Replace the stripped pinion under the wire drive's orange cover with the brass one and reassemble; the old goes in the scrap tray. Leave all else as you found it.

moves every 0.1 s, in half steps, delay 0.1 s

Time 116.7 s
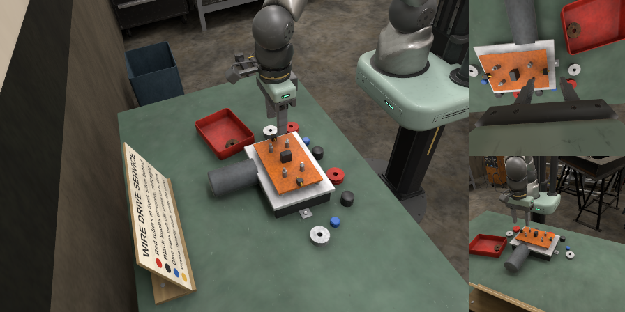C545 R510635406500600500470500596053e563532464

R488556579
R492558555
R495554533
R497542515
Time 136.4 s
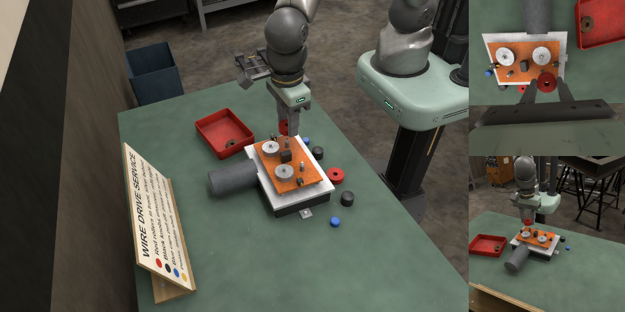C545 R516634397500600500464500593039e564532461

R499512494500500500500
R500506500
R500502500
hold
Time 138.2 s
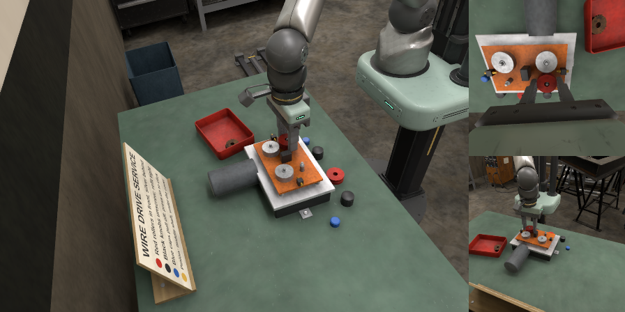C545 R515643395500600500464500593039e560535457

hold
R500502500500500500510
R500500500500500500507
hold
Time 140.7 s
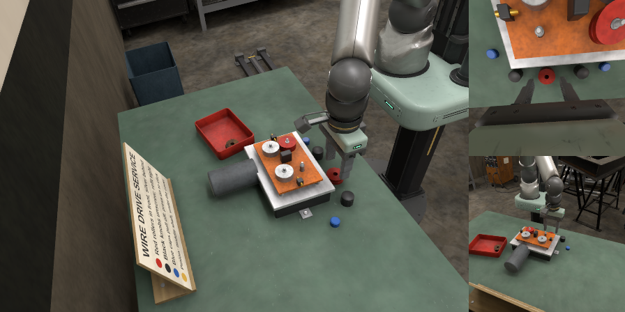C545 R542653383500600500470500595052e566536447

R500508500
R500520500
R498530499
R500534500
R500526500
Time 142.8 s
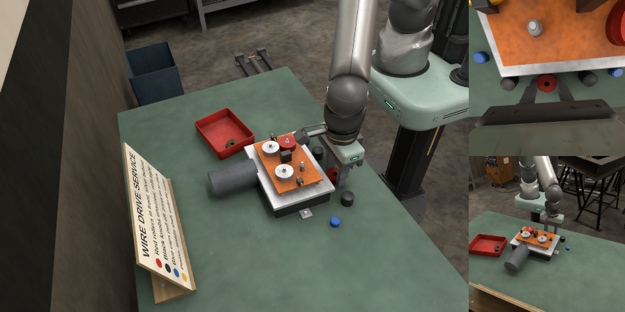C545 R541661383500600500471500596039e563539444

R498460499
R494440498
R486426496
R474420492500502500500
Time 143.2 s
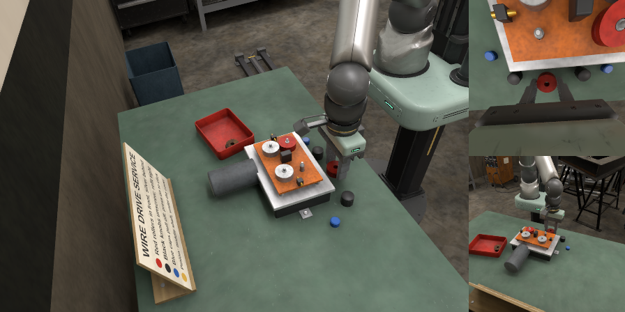C545 R541653382500600500471500596039e566536447

R458424487500504500500
R446436483500506500500
R440458482500508500500
R440478482500506500500e468522493
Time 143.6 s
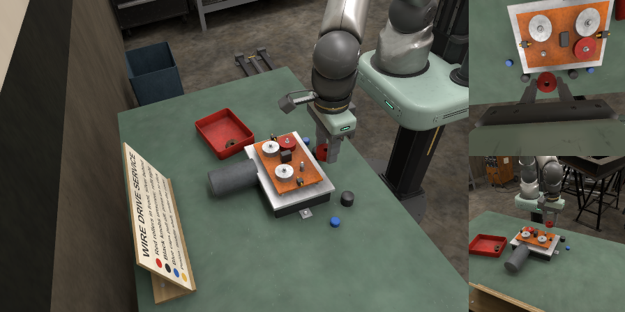C545 R533637380500600500474500596039e567534451

R451496484500504500500
R463510490500504500500
R484514494
R497512498
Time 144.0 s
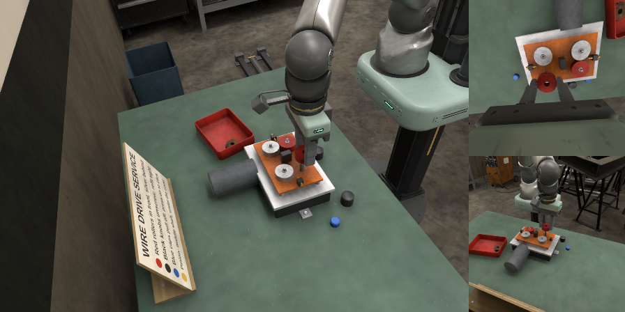C545 R522635376500600500477500597039e561538448

R500506500
hold
hold
hold
R500502500
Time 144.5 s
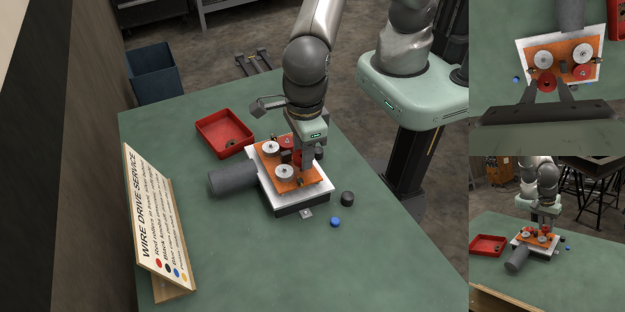C545 R521637376500600500478500597039e560539448

R500506500
R500508500
R500508500
R500510500
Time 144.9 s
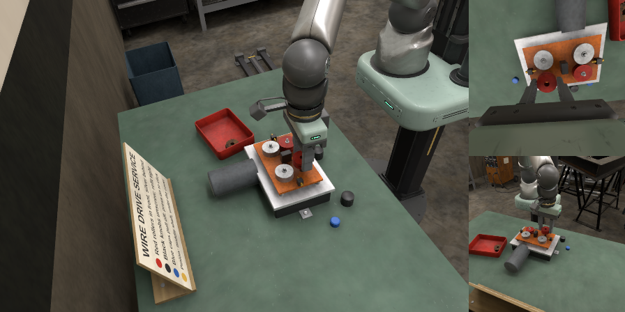C545 R521638376500600500478500597039e560539448

R500512500
R500510500
R500510500
R500510500
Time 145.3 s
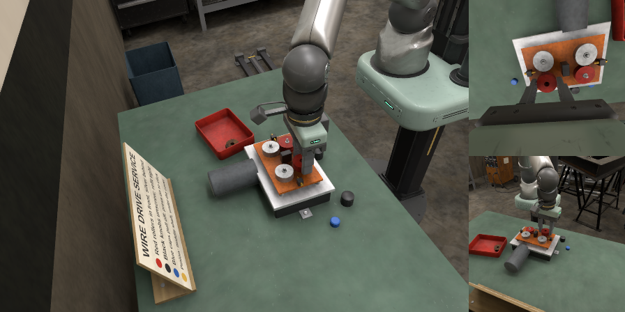C545 R521641376500600500478500597039e559540447

R500510500
R500510500
R500510500
R500506500
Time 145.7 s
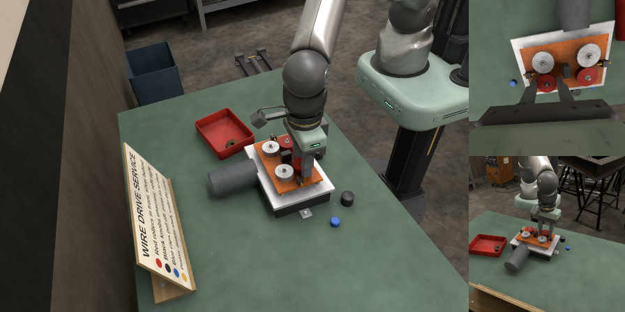C545 R521643376500600500478500597039e558541446

R500504500500500500510
R500502500500500500507
hold
hold
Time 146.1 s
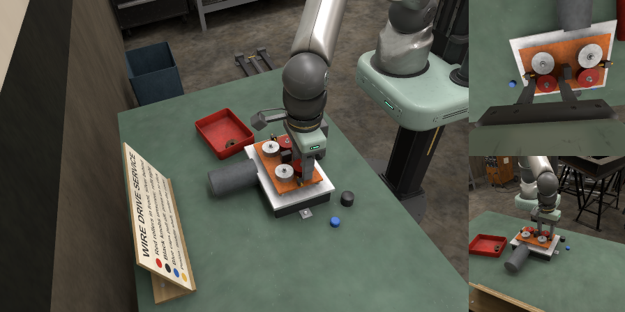C545 R521644376500600500478500597046e558541446

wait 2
R500492500
R500480500
R500468500
R501462503500500500486
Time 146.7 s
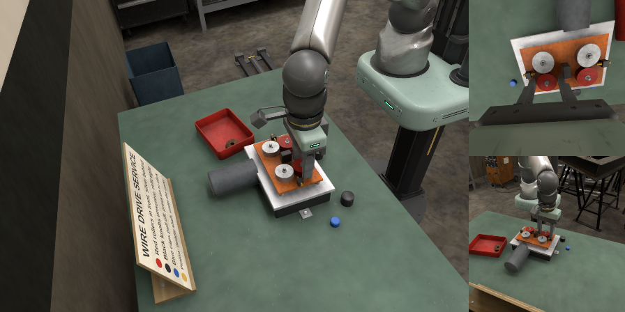C545 R521642376500600500478500597046e559541446

R504466519500498500500
R508478542
R513496567500498500500
R517514586500496500500
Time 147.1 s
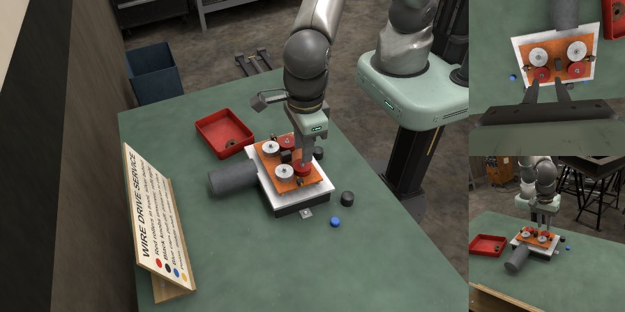C545 R522635381500600500477500597032e562536451

R519528594500494500500
R520538593500494500500
R518544584501494498500
R516548573
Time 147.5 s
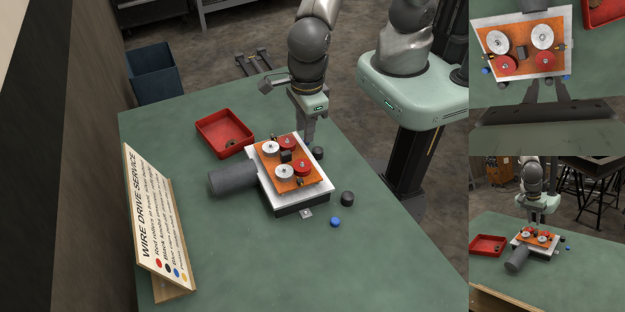C545 R526641400500600500473500596032e568530461

R511546556500498500500
R507542536500498500500
R504532519
R500520507
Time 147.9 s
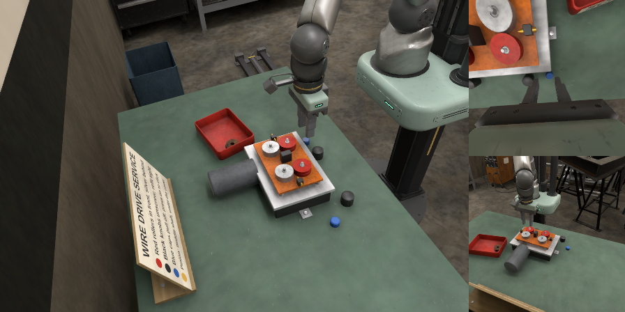C545 R529651413500600500471500596032e568529464

R502510501
hold
R500500500
hold
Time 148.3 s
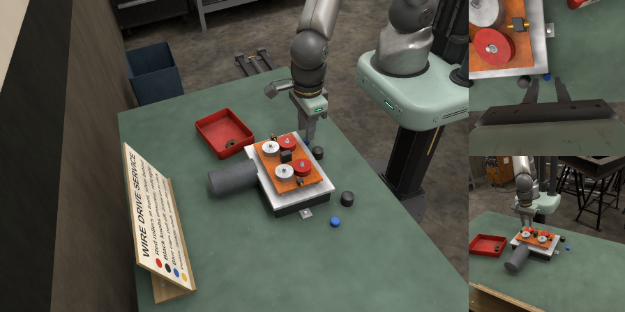C545 R529654414500600500471500596032e567530464

hold
R500508500
R499518502
R499528502
R500532500e477514492
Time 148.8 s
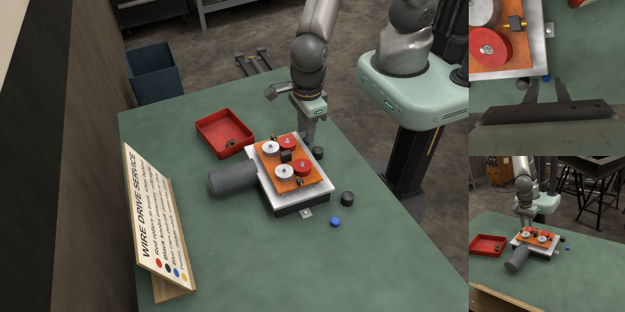C545 R529656414500600500471500596032e566530463

R500524500e480512494
R500514500
R500508500
R500506500
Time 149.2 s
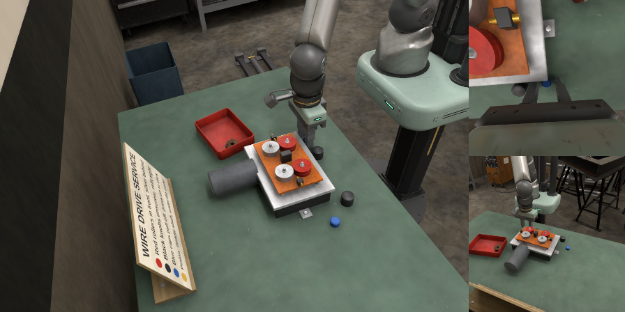C545 R529661414500600500471500596032e562533462

hold
hold
R500500500500500500468
hold
hold
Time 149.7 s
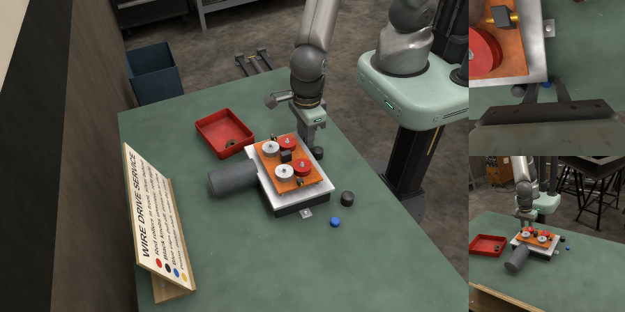C545 R529661414500600500471500596032e562533461

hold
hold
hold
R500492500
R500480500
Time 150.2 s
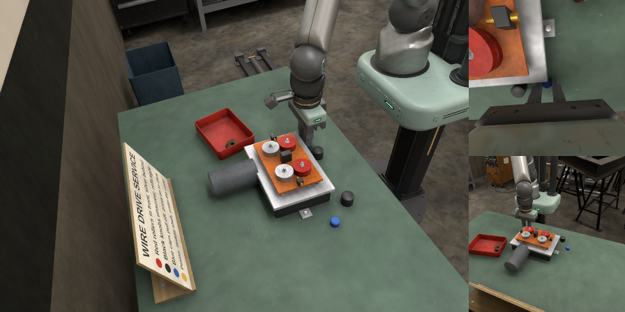C545 R529661414500600500471500596019e562533461

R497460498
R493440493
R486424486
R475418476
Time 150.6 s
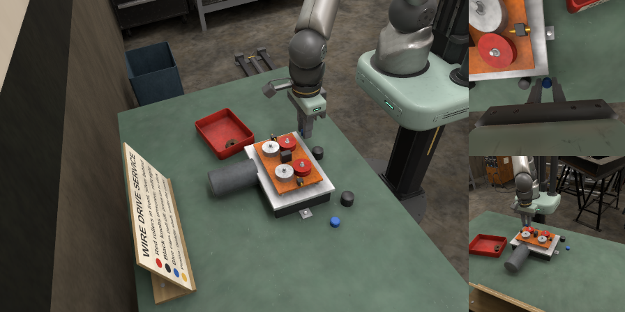C545 R528651413500600500471500596020e566530464

R462424467
R452434456
R444448448
R440462443
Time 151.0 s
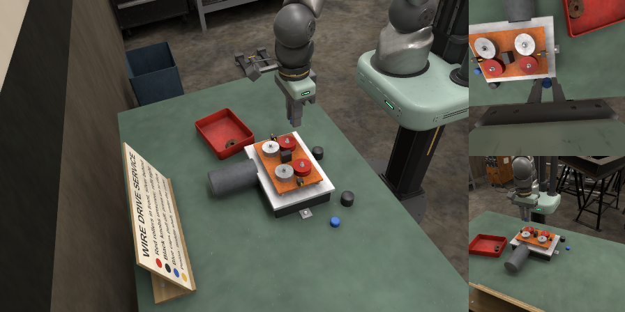C545 R519635405500600500471500596019e568528465

R442484447
R447504453
R463520465
R479530481
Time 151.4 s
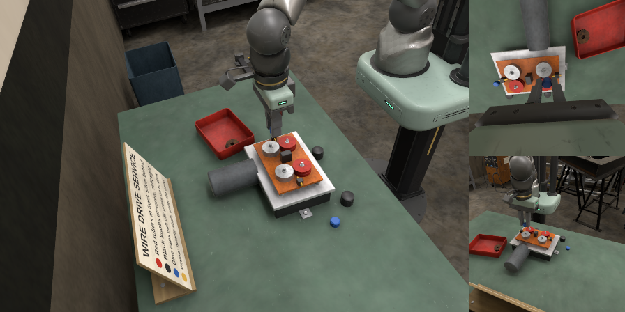C545 R507632394501600500471500596019e559535459

R493524493
R498516499
hold
hold
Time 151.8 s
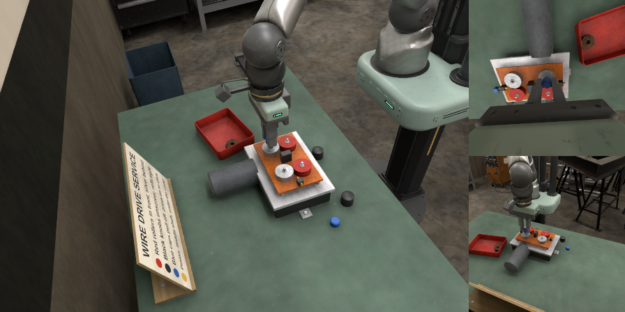C545 R505637392500600500471500596019e556538456

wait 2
R500502500
R501504498
R501508498
R500510500
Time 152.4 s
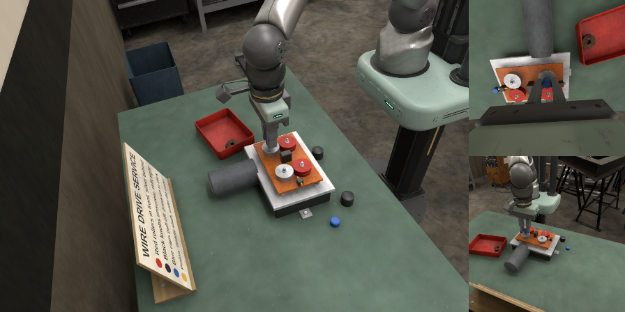C545 R505638392500600500471500596019e555539456

R499512502
R500510500
R500506500
hold
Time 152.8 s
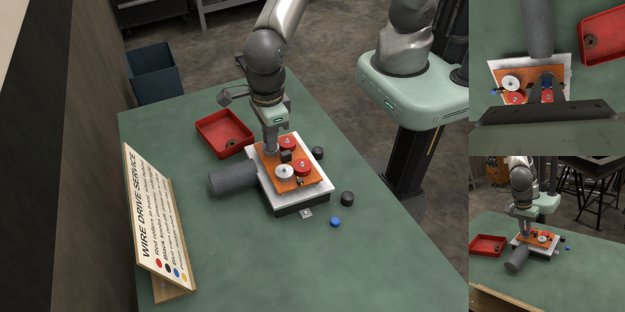C545 R505640392500600500471500596019e555539455

hold
R500506500
R500512500
R500516500e490508501
R500522500
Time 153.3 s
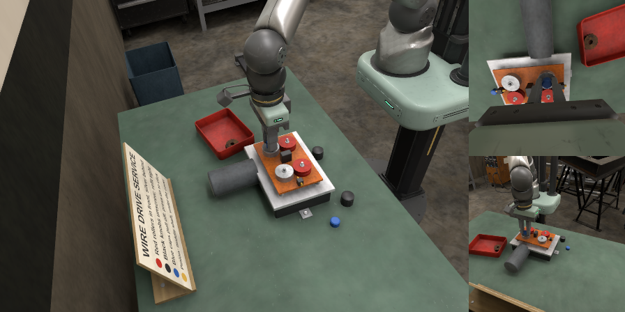C545 R505640392500600500471500596019e555539455

R500524500
R500526500
hold
hold
R500516500
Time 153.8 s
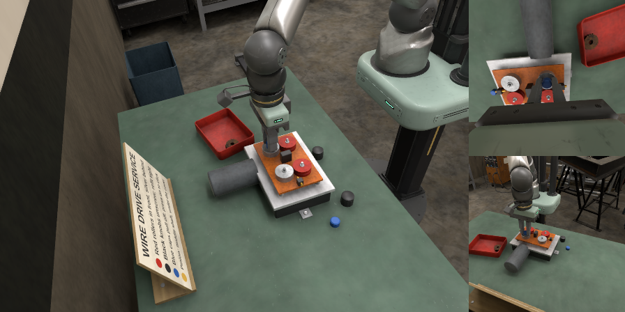C545 R505640392500600499471500596019e554540456

R500506500
R500500500
R500496500
R500494500
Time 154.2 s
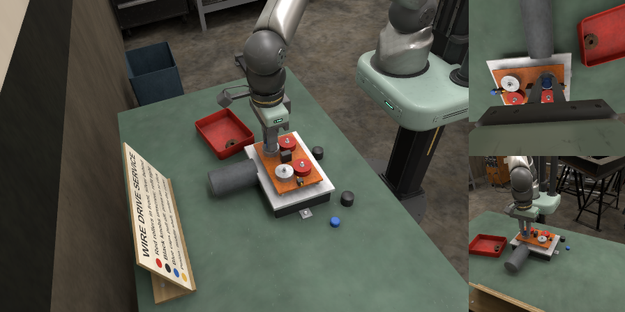C545 R505640392500600500471500596019e554540456

hold
hold
R500500500
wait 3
R500500500500500500510
hold
hold
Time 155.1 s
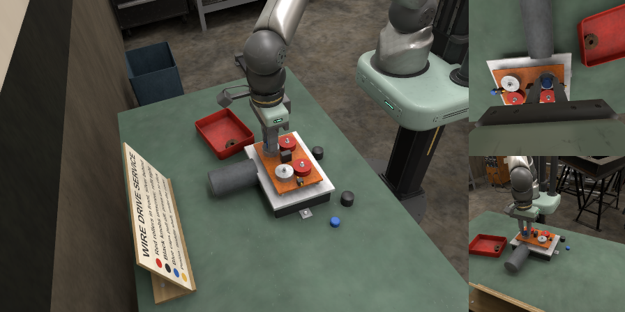C545 R505640392500600499471501596029e554540456

hold
R500492500
R500474500
R506462494502500501503
R517466478
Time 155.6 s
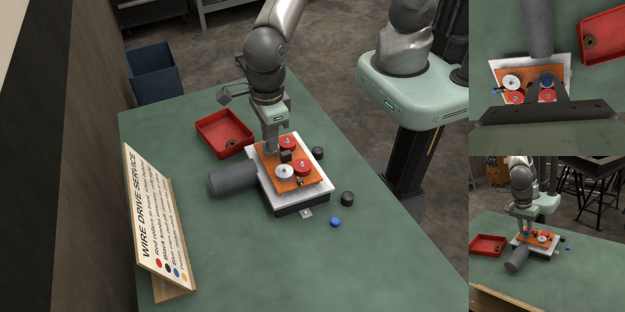C545 R505638392500600500471500596029e555539456

R533476455
R547490433
R558502421
R561514416
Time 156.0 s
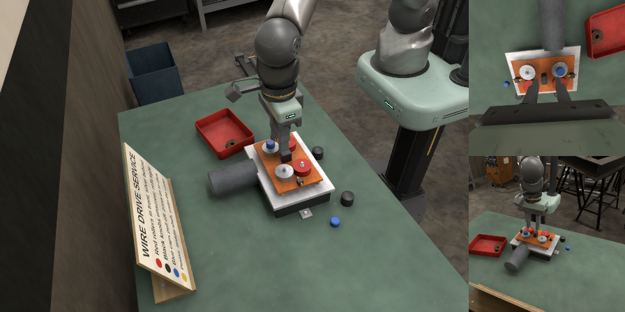C545 R512632383500600500471500596032e558538452

R560524418
R559532419
R556540424
R551550431
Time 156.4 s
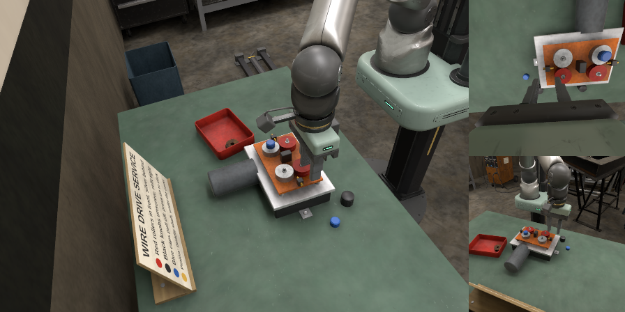C545 R525637365500600501471499596032e560543440

R541556446
R526554465
R514546478e490526479
R507534490
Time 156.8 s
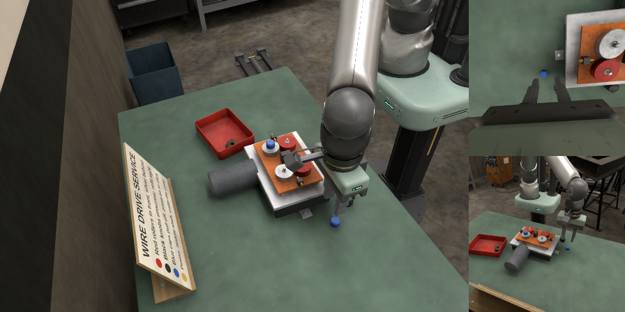C545 R534649353500600501471499596032e561550429

R501520498
hold
R500502500
hold
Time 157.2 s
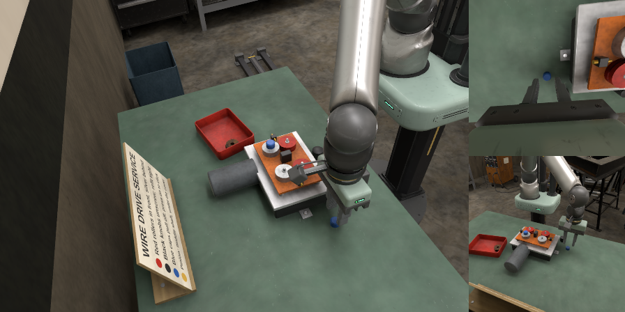C545 R535653351500600500471500596032e559553428

hold
R499508502
R499518502
R500530500
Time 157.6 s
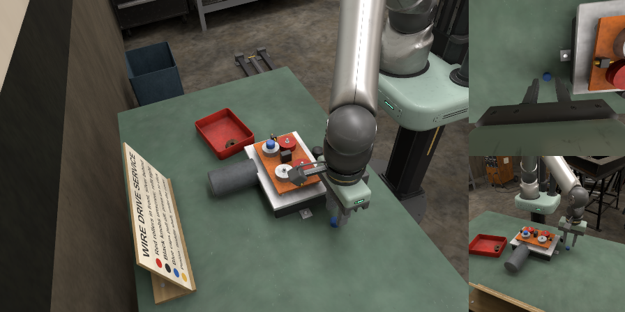C545 R535655352500600500471500596032e559553428

R500534500498500499500
R500524500
R500512500
R500506500
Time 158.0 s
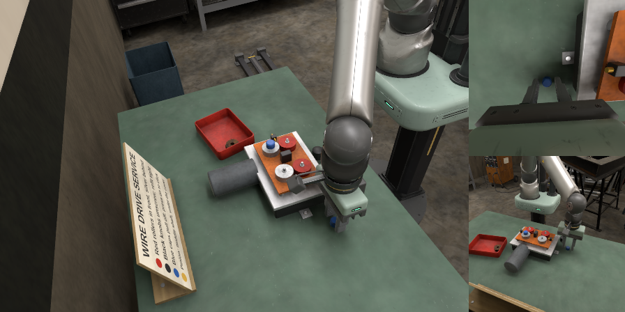C545 R535660351500600500471500596032e558556426

R500506500
hold
R500502500500500500468
R500500500
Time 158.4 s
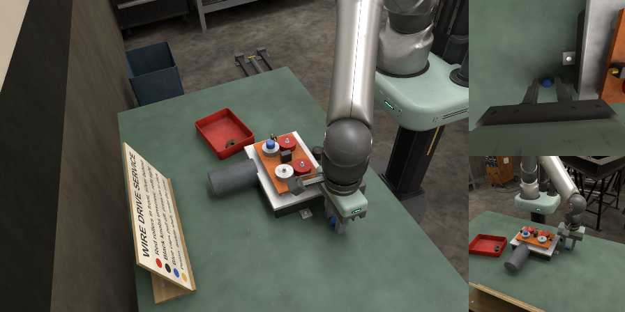C545 R535661351500600500471500596032e557556426

hold
hold
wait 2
R500492500
R499480502
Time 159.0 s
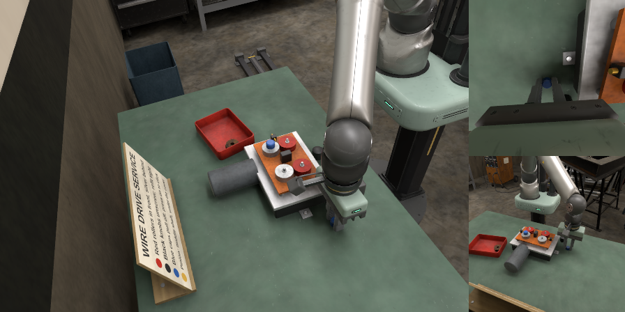C545 R535661351500600500471500596019e557556426

R494454506
R487432513
R471418526
R457416539
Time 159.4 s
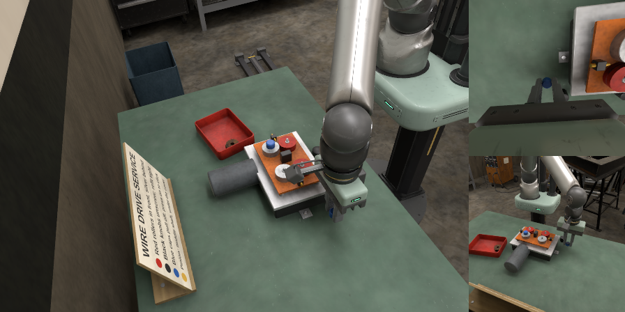C545 R534652353500600499471501596019e559552429

R445424550
R438438557
R434458559
R438476557
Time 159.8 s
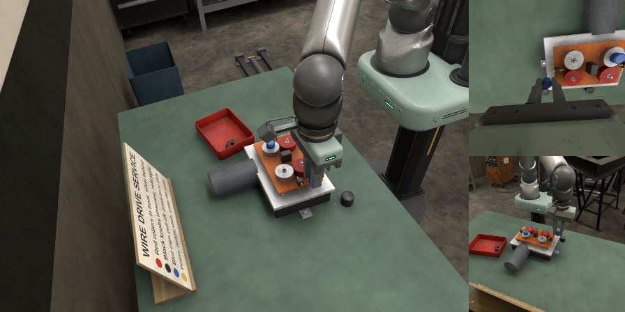C545 R522636363500600499471501596019e558544440

R452502543
R471522526
R485526512
R495516504
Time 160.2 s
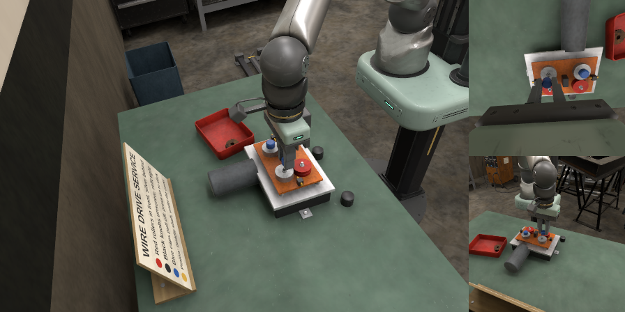C545 R512635373500600499471501596019e555544445

R500508500
hold
hold
hold
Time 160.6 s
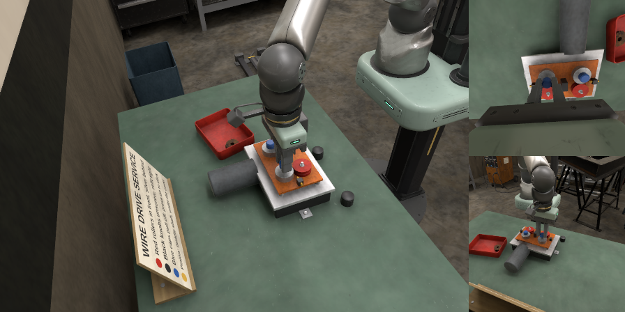C545 R511637373500600500471500596019e555544445

hold
R500504500
R500508500
R500510500
R500510500e492506502
R500508500
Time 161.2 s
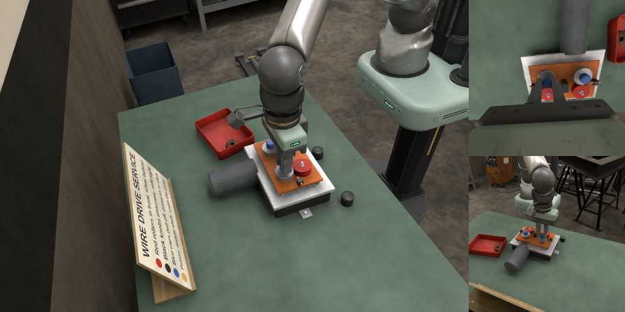C545 R511639373500600500471500596019e554545444

R500506500
hold
hold
hold
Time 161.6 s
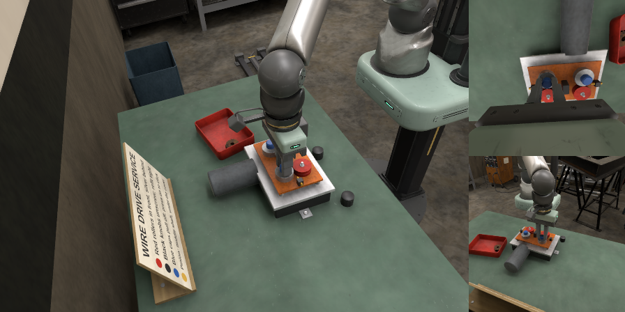C545 R511640373500600500471500596019e553545445

R500506500
R500512500
R500516500
R502522501
R502524501
R500524500
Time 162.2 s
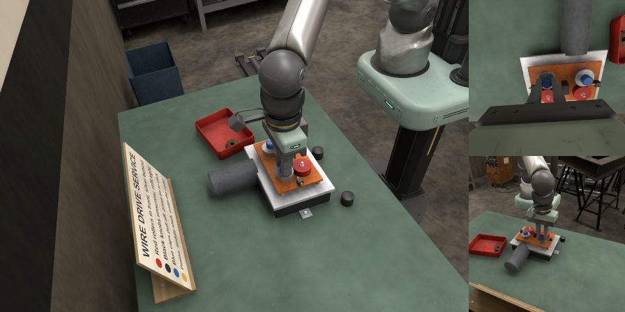C545 R511640373500600499471501596019e553545445

R500526500
R500524500
R500516500
R500508500
R500500500
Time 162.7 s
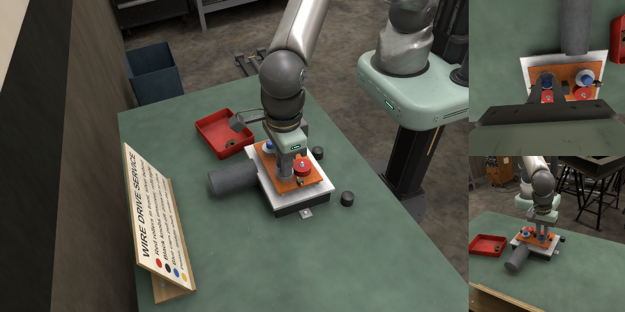C545 R511640373500600499471501596019e553546445

R500496500
R500494500
hold
hold
R500500500
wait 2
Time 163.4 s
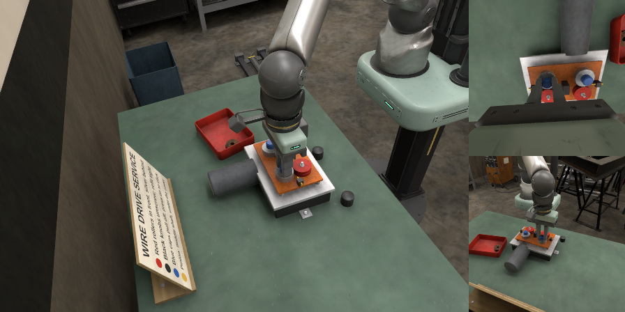C545 R511640373500600499471501596019e553545445

hold
R500500500500500500510
hold
hold
hold
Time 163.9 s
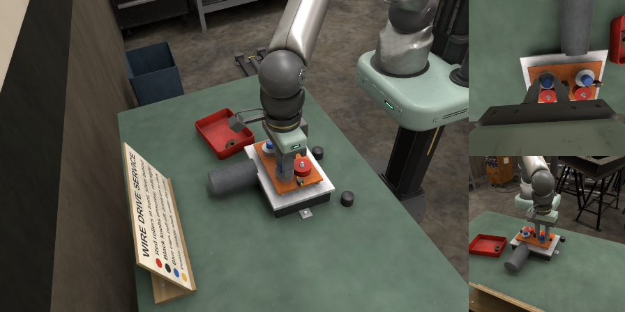C545 R511640373500600499471501596029e553545445

R500494500
R500474500
R506462506502500501510
R517466521
R532480538
